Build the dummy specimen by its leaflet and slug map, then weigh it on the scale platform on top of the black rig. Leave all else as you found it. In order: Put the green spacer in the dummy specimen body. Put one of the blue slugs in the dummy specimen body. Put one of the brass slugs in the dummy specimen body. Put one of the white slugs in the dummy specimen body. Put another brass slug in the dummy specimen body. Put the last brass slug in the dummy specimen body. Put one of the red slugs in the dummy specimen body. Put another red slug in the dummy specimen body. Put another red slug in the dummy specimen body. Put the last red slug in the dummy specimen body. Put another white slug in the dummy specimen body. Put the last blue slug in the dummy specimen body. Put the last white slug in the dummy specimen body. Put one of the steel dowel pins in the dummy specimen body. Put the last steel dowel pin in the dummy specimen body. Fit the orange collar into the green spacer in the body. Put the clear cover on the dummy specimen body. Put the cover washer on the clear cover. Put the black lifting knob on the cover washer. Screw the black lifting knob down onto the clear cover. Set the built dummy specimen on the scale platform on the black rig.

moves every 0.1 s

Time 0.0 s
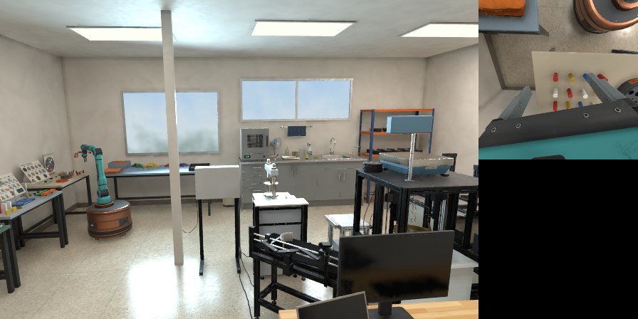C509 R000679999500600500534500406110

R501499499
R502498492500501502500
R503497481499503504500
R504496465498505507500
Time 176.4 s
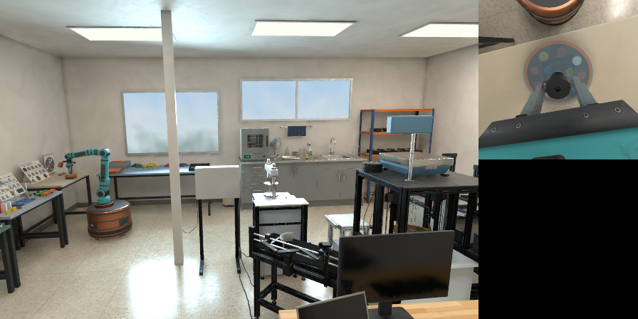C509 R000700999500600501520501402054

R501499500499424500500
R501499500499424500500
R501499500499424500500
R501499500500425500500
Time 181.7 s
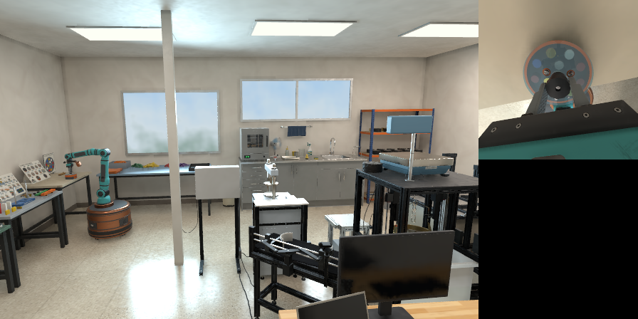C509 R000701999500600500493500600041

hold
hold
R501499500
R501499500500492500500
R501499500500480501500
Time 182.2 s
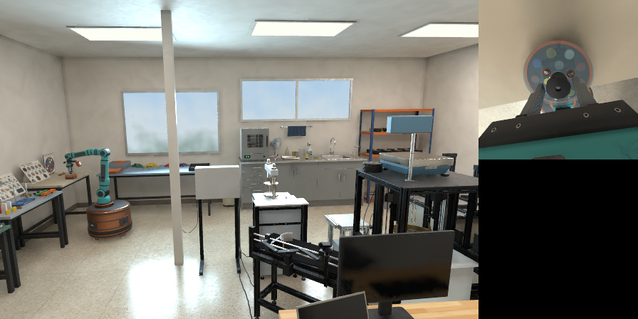C509 R000701999501600500492500600054

R501499500500462501500
R501499500500446501500
R501499500500434500500
R501499500501428500500
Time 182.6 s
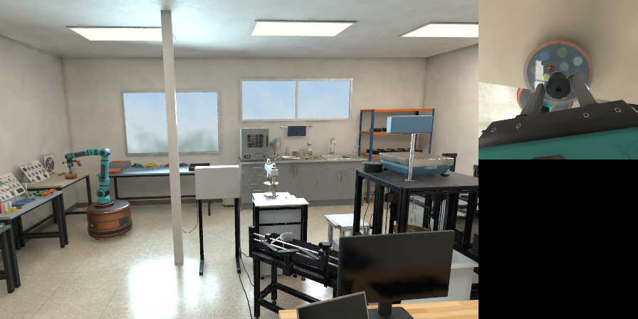C509 R000701999500600499454501589054

R501499500501425500500
R501499500500424501500
R501499500500424500500
R501499500500424500500
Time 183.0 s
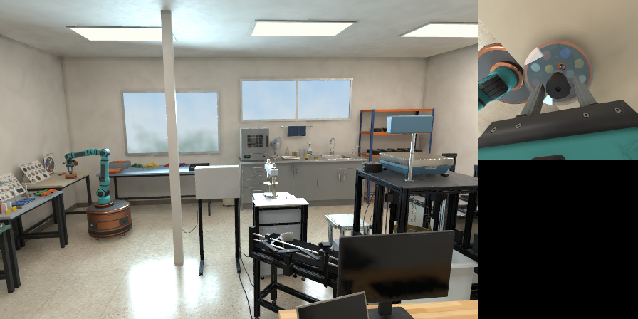C509 R000701999501600500401501517054

R501499500500425501500
R501499499500425501500
R501499500500425501500
R501499500500424500500
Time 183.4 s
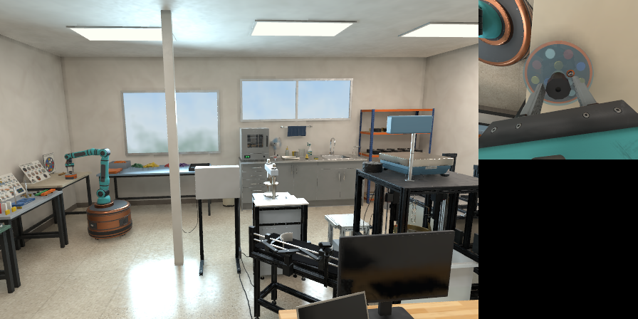C509 R000701999500600500421500439054

R501499500500424500500
R501498500500425500500
R501498500499425500500
R501498500499425500500
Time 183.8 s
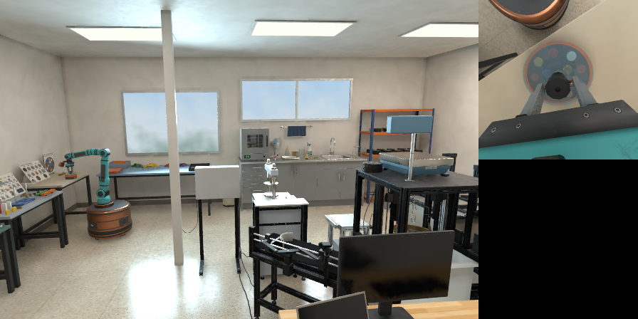C509 R000701999500600501492501400054

R501499500499424500500
R501499500499424500500
R501499500500424500500
R501499500500425500500
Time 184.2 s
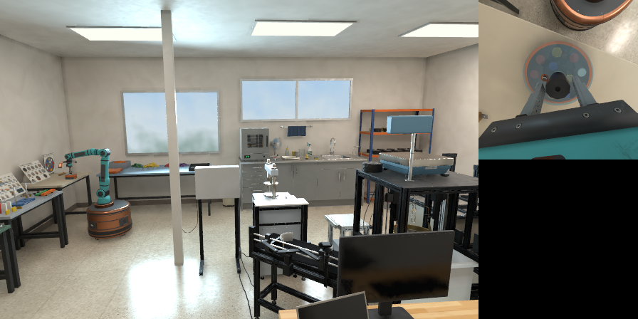C509 R000701999500600500560500420054

R501499500500425500500
R501499500499425500500
R501499500499425500500
R501499500500425500500
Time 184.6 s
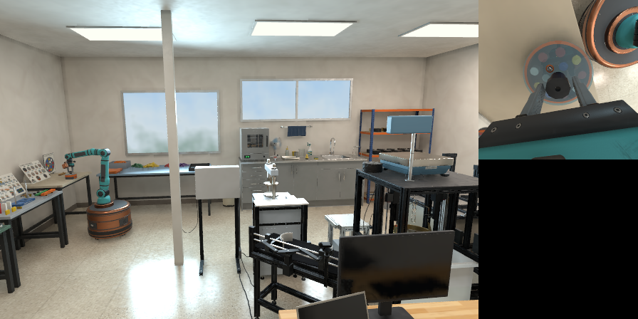C509 R000701999500600500600500500054

R501499500500424500500
R501499500500429500500
R501499500500439499500
R501499500500456500500
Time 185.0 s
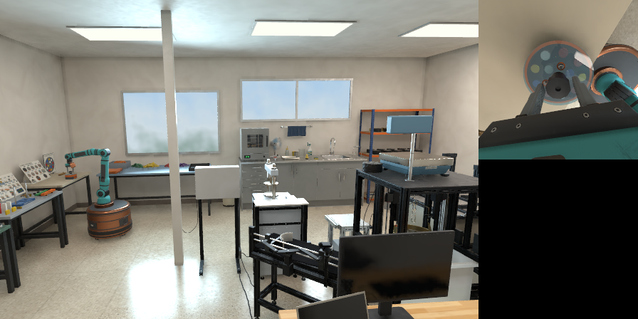C509 R000701999500600499571501571054

R501499500501474500500
R501499500501488500476
hold
hold
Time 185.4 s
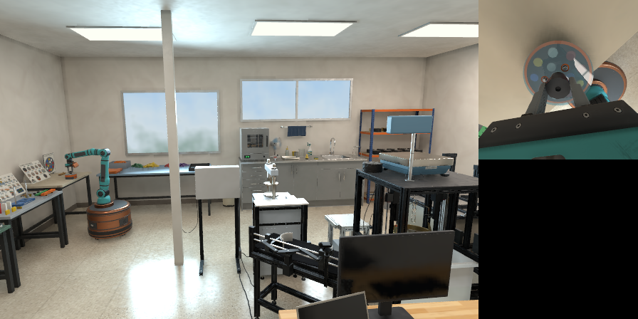C509 R000701999500600500552500585041

hold
R501499500500505500500
R501499500500516500500
R501499500500532500500
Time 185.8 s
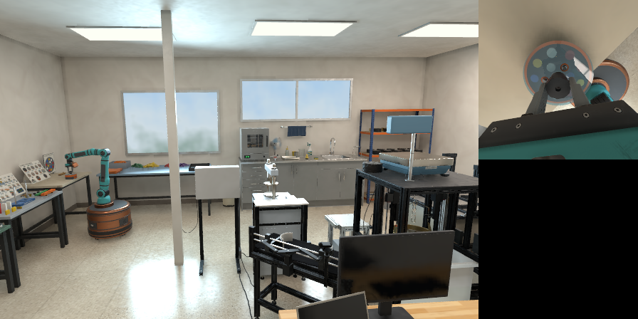C509 R000701999500600500559500580041

R501499500500550500500
R501499500500563500500
R501499500500570500500
R501499500500573500500
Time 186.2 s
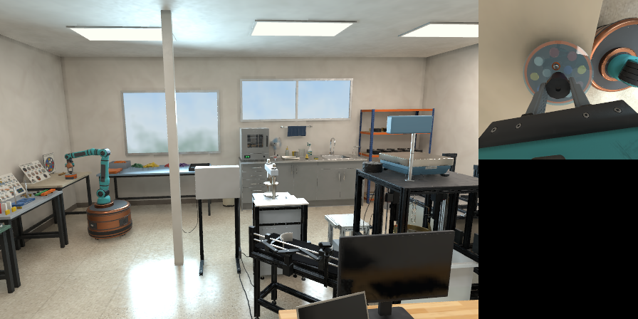C509 R000701999500600500596500527041

R501499500500574500500
R501499500500574500500
R501499500500574500500
R501499500500574500500
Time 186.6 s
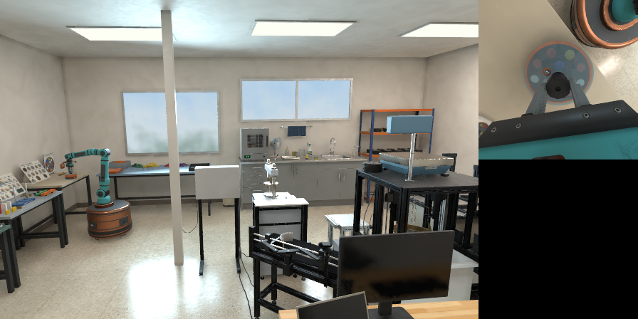C509 R000701999500600500586500448041

R502499500500574500500
R502499500500574500500
R502499500500574500500
R502499500500574500500
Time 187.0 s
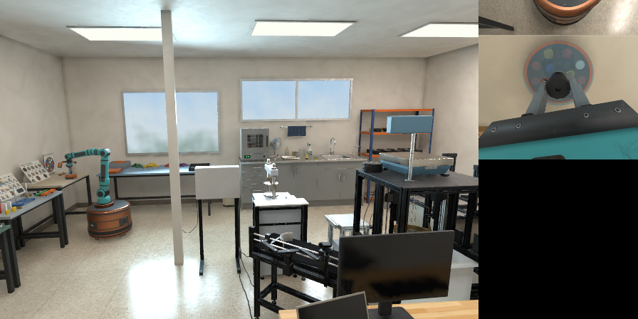C509 R000701999500600500531500405041

R502499500500575500500
R502499500500575500500
R502498500500575500500
R502497499500575500500
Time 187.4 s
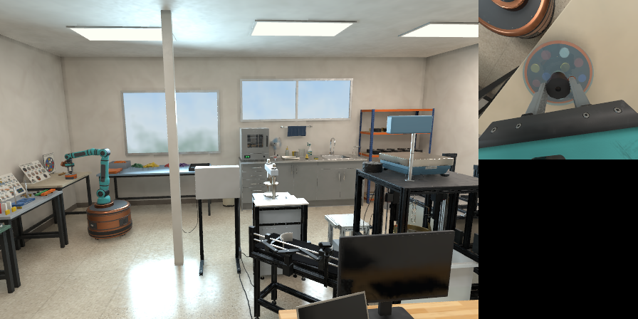C509 R000701999500600500445500417041

R502496499500576500500
R501496500500575500500
R501496500500574500500
R501496500500573500500
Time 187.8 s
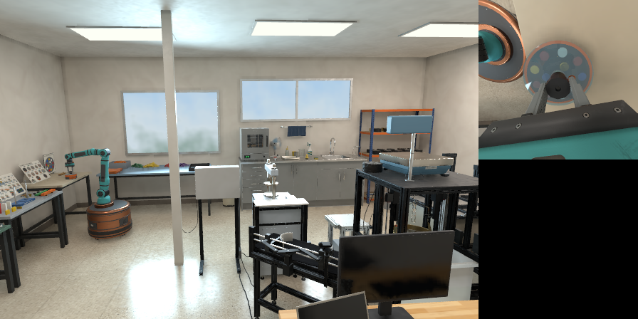C509 R000701999500600500401500485041

R501496500500573500500
R501496500500568499500
R501496500500558499500
R501496499500543499500
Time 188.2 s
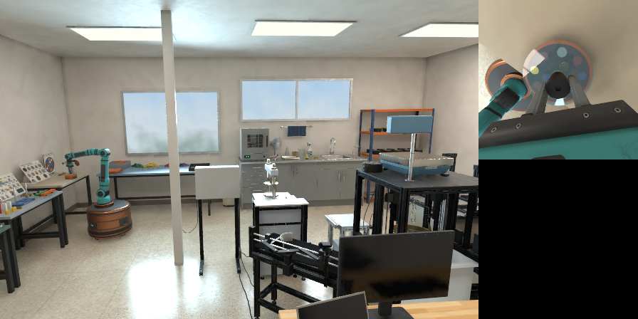C509 R000701999500600500416500555041

R501496499500525500500
hold
R501496500
R501496500500502500516
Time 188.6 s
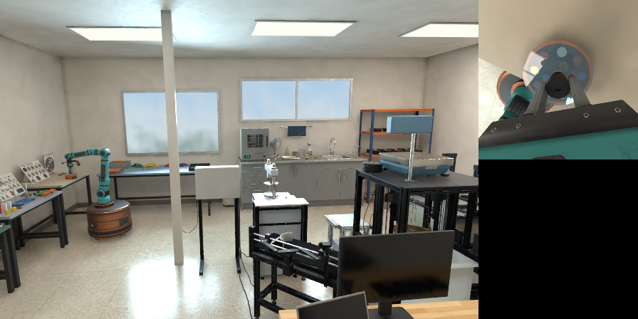C509 R000701999500600500425500566041

hold
hold
hold
hold
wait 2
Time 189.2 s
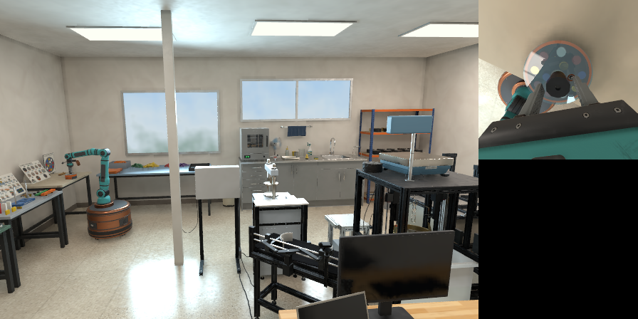C509 R000700999500600500426500567057

R500499500 B499500500
R497499500 B497501500
R494499501 B494503500
R491499501 B492504500
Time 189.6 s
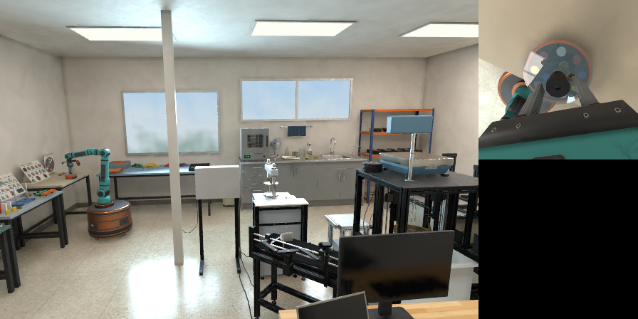C509 R000700999500600500426500567057

R489499501 B490505500
R486499501 B488505500
R483499501 B487506500
R482499501 B486506500
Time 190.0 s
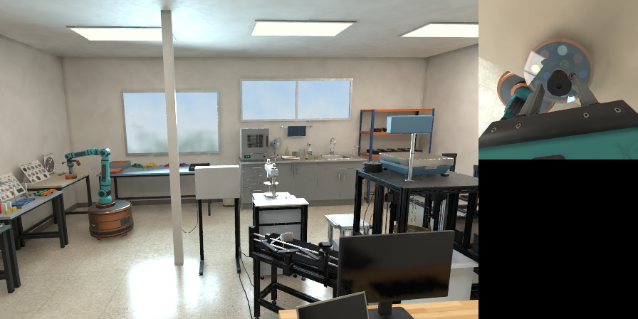C509 R000700999500600500426500567057

R480499501 B485507500
R480500501 B485507500
R481499501 B485506500
R481499501 B486506500
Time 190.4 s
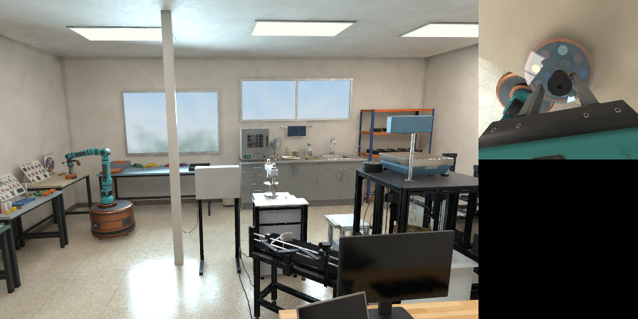C509 R000700999500600500426500567057

R483499501 B487506500
R485499500 B489505500
R488499500 B491504500
R490499501 B493503500
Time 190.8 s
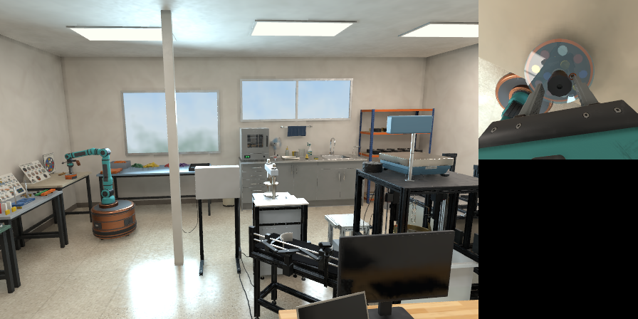C509 R000700999500600500426500567057

R494499500 B496502499
R497498500
hold
hold
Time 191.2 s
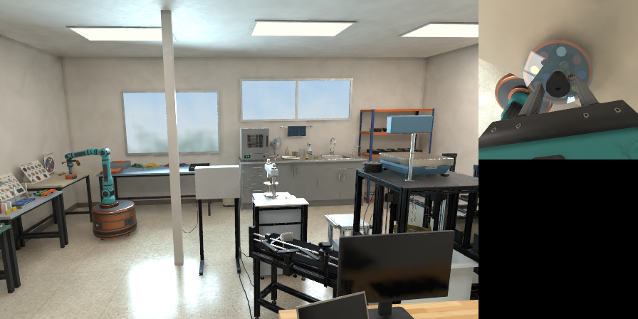C509 R000700999500600500426500567057

hold
R501499500501492499500
R501499500502482498500
R501499500504470497500
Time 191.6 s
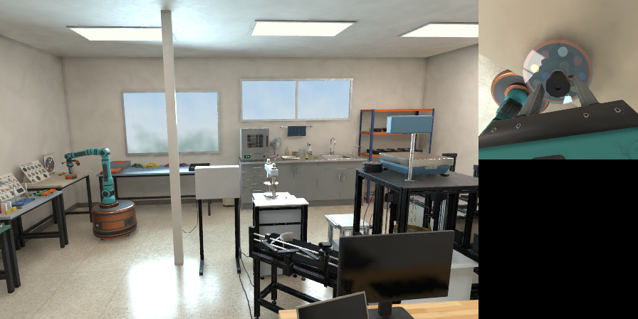C509 R000700999502600501419501559057

R501499500506462497500
R502499500508456498500
R501499500508453498500
R501499500509452499500
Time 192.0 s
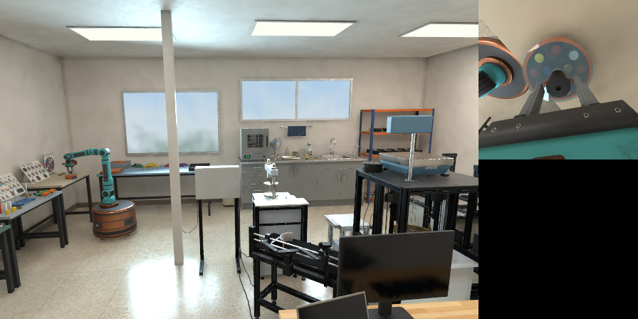C509 R000700999502599510401500516057

R501499500509452500500
R501499500510452502500
R501499500510453503500
R500499500509453505500
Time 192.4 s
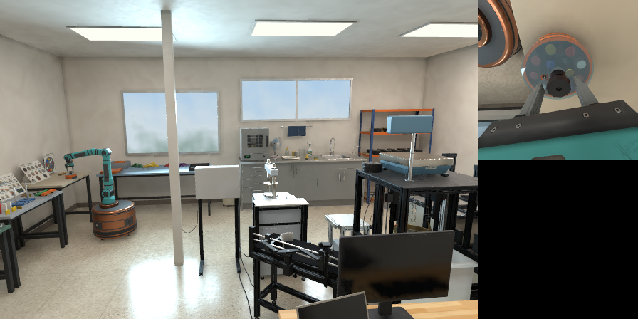C509 R000700999495598518405500470057

R499499500509453506500
R500499500509453507500
R500499499508453509500
R500499499508453510500
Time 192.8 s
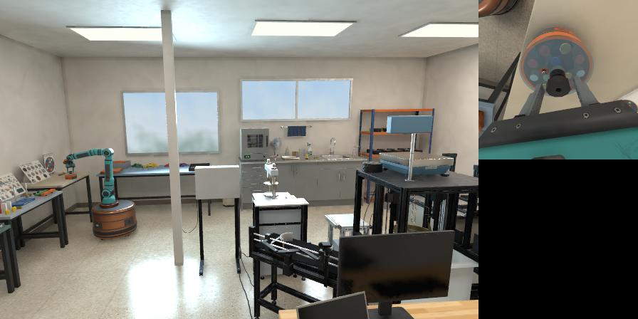C509 R000700999476595520437500422057

R500499499507454512500
R500498499506455515500
R500499500505459517500
R500499500504469523500
